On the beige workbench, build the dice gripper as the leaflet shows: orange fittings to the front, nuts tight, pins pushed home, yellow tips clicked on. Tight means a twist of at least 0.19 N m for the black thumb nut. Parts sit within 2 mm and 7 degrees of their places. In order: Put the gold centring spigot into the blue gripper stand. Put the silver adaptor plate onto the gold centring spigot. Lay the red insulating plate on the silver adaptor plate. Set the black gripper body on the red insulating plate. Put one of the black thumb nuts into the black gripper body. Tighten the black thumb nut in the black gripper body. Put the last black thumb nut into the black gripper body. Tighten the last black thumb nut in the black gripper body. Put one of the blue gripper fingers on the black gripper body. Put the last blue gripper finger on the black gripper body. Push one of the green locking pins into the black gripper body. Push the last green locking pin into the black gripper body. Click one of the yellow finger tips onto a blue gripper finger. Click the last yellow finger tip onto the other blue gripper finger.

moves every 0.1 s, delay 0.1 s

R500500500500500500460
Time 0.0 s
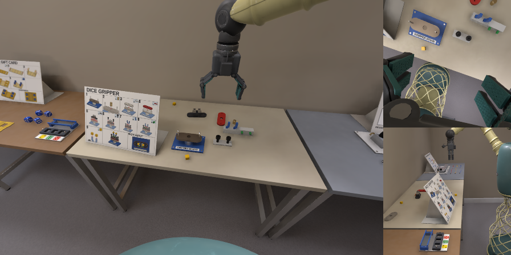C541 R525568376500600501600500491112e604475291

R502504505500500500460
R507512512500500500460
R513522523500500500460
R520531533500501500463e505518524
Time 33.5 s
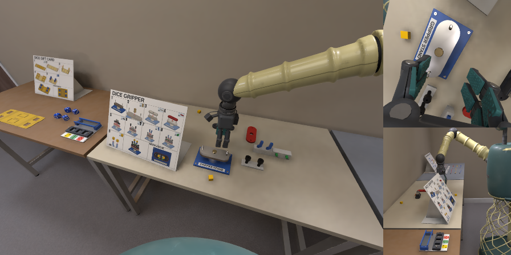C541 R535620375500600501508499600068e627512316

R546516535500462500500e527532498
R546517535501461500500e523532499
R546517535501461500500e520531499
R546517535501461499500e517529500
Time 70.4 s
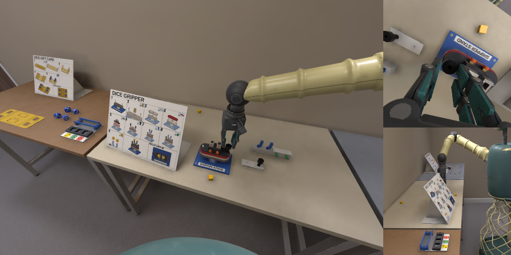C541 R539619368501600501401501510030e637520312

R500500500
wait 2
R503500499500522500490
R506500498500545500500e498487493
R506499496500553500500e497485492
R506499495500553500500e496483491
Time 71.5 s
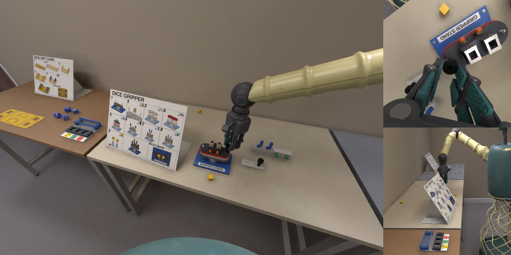C541 R543620365501600501467499595024e635510307

R498498492499554499500e483476493
R497498493499554499500e479475494
R495499493500553500500e477474494
R494499494500553500500e474473494
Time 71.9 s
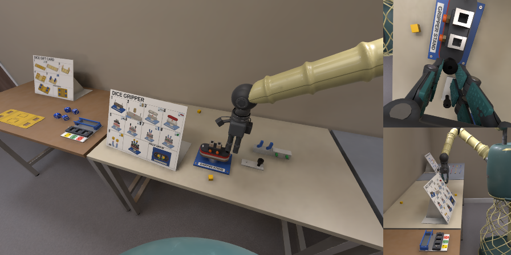C541 R543620361501600500546499589024e627499304

R493499495500553500500e470472494
R492499497500554500500e465471495
R492499498500555500500e460470495
R491499500500557499500e455471495
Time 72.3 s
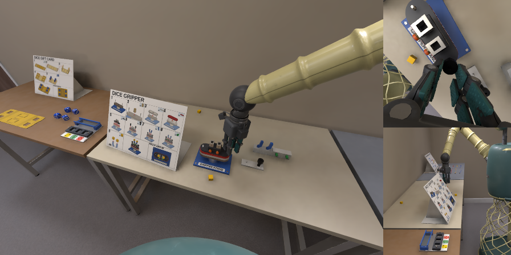C541 R540620359500600500599500517024e609484301

R492499502500557499500e451472494
R494499502500541499500e463480495
R498499501501517499500
R500499500501503500500
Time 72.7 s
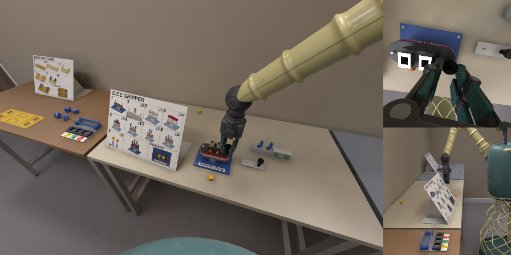C541 R537620360501600499588499453024e596477300

hold
R500499500500500500510
R500499500500500500505
hold
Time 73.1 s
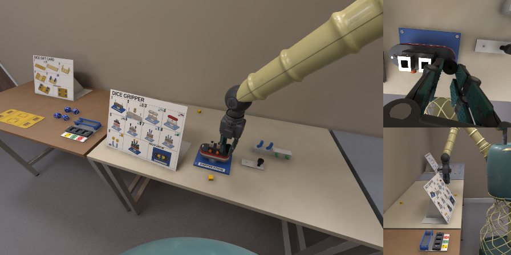C541 R537620360501600500587500450025e595476299

hold
R500500500500499500500
R502500499500482500500
R506499498500458500500e538519504
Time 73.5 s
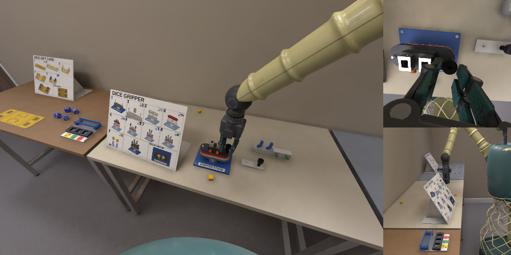C541 R537620360500600500587500450030e595476299

R509500498500446500500e549528505
R509501500500444500500e547531505
R507500501500445500500e542530505
R506499503499446500500e536529505
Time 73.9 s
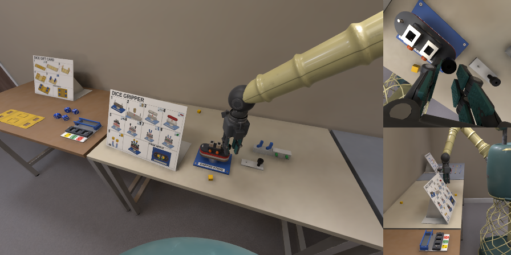C541 R540620359501600500598499521030e613486301

R506500505499446500500e531529506
R505501506500446501500e527528506
R504500507500447501500e524526506
R502500507500447500500e519525507
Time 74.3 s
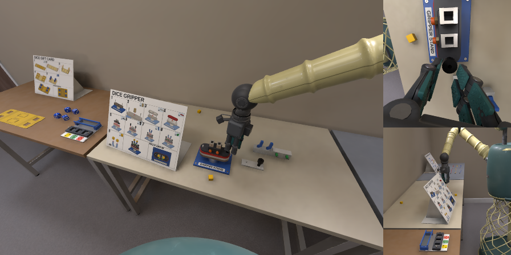C541 R543620361501600500552500586030e627499303

R500500507500447500500e515524507
R498500507500447500500e513523508
R497500507500447500500e510521509
R496500507500447500500e508519509
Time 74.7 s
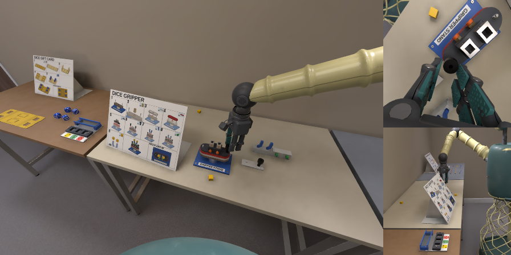C541 R543620364501600500474500597030e635510306

R494501506500447500500e506518509
R493501505500447501500e504518509
R492500504500447501500e504517508
R493499502500457500500e502513507
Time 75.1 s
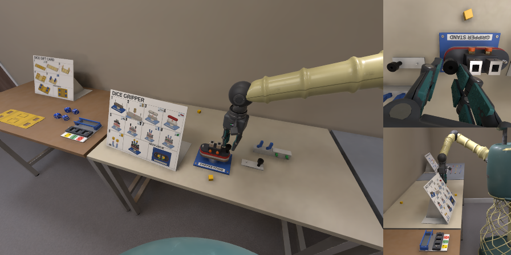C541 R541620367501600500412501548030e637518310

R497500500500478500500e501506503
R498500500500494500500
hold
hold
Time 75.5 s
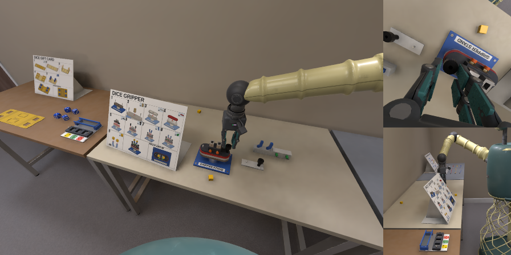C541 R539620368501600500400501510030e638521312

R503500499500523500491
R506500498500545500500e499488493
R507499496500552500500e499486491
R506499495500553500500e497484491
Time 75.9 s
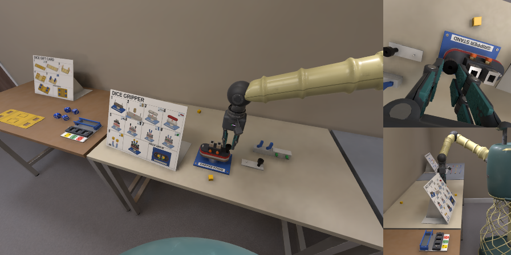C541 R541620367501600500409501542024e637518311

R505499494500554499500e494481491
R503499493500553499496e491480491
R501499492500553499500e489478492
R500498492500553499500e486477492
